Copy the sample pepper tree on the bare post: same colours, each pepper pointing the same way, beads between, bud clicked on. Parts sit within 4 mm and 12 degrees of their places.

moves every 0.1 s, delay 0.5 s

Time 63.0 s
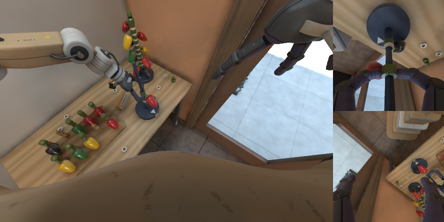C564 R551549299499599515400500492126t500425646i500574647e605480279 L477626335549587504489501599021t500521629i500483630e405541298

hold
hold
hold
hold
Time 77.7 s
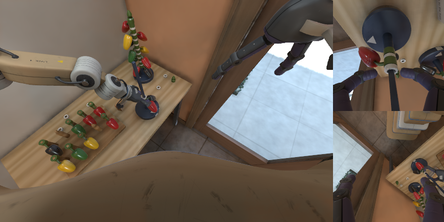C564 R551549299499599515400500492126t500425646i500574647e605480279 L477629334534586539432494573040t500529630i500473631e405542297

L446504482497481501500
L446509483497481500500
L445511483498481500500
L445510484499482500500
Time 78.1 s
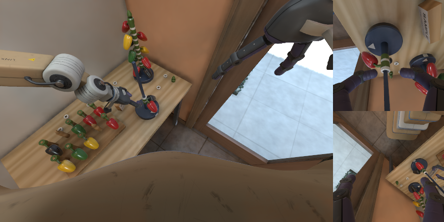C564 R551549299499599515400500492126t500425646i500574647e605480279 L464622327529586541423495564039t500528630i500473631e396537293

L446508483499482500500
L445506482499482500500e475500456
L446503481500482499500e477497452
L447501481501482499500
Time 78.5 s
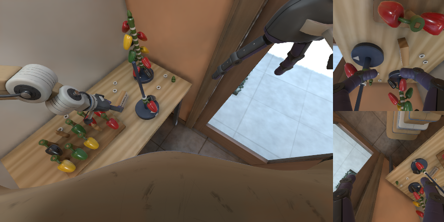C564 R551549299499599515400500492126t500425646i500574647e605480280 L441624320517588544409497540039t500528630i500472631e382536282

L447499481501482500500
L447498481501483500500
L451500484501484500500
L460503489502487500500
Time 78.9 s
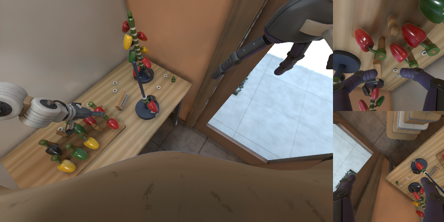C564 R551549299499599515400500492126t500425646i500574647e606480280 L414628312504589546401499511039t500528630i500472631e366537258

L473507496501491500500
L486509500501496500500
L495505502
L499501500
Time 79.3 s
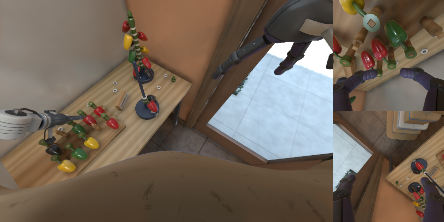C563 R551549299499599515400500491126t500425646i500574647e606480280 L391628305493588547401500486039t500528630i500472631e362536237

hold
hold
hold
hold
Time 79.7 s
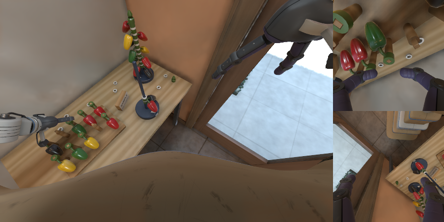C564 R551549299499599515400500492126t500425646i500574647e606481280 L383632304490588547402500478039t500528630i500472631e362537234

hold
L502497499
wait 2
L501500500
L499509504
L499517507500499501500
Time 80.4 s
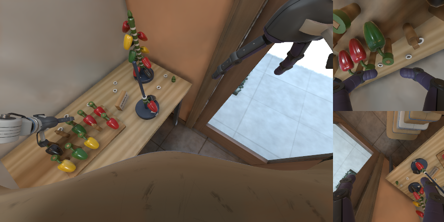C564 R551549299499599515400500492126t500425646i500574647e606480280 L382632305490587547402500478039t500528630i500472631e362537234

L500518506
L500516503500500500500
L501511500
L501507499
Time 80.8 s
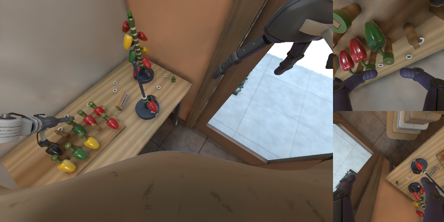C563 R551549299499599515400500492126t500425646i500574647e606480280 L383633305490587548402500478039t500528630i500472631e362537234

hold
hold
hold
Lt500488500i500512500
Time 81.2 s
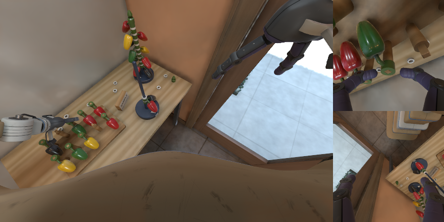C564 R551549299499599515400500492126t500425646i500574647e606480280 L382641307489588547403500478039t500528630i500472631e363539241

Lt500495499i500507498
Lt500497500i500504500
Lt500500501i500502500
Lt500499501i500500501
Lt500497500
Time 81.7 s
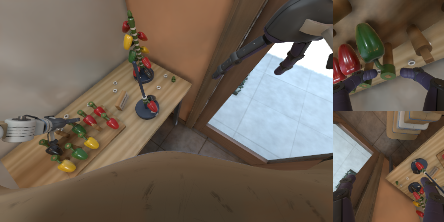C564 R551549299499599515400500492126t500425646i500574647e606480280 L382642307489587547403500478038t500528630i500473631e363540243

Lt500495500
Lt500498500
Lt500494496i500512494
Lt500488492i500523487
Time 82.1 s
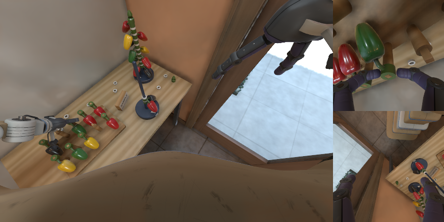C564 R551549299499599515400500492126t500425646i500574647e606480280 L382642307489587547403500478025t500521631i500479631e363540243

Lt500483489i500528482
Lt500484490i500525484
Li500525485
Lt500485491i500524486
Lt500486491i500523487
Lt500487492i500522488
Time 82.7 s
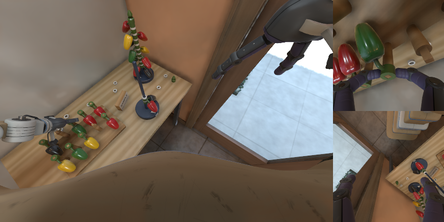C564 R551549299499599515400500492126t500425646i500574647e606480280 L382642307489587547403500478021t500519630i500481630e363540243

Lt500488493i500520489
L501492499i500519490
L501482499t500489493
L501470499
L501460499t500489494i500518491
L506453501500503500500
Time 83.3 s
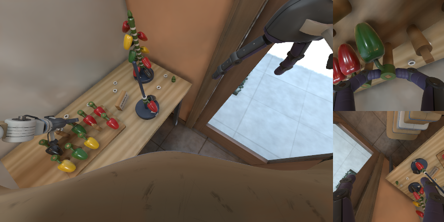C564 R551549299499599515400500492126t500425646i500574647e606480280 L382642307489587547403500478021t500519630i500481630e363540243

L514450504500508500500
L525454509499514500500
L539461514499520500500
L550469518499525500500
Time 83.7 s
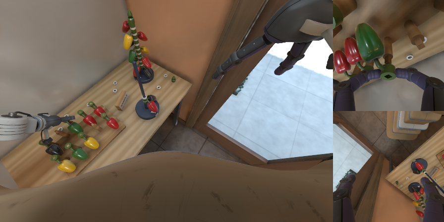C564 R551549299499599515400500492126t500425646i500574647e606480280 L382633307489587547403500478021t500519630i500481630e362538238

L554474519499526500500
L555476519499526500500
Re500500500 L556477517499525499500e511487544
L556476517499525499500e514484544
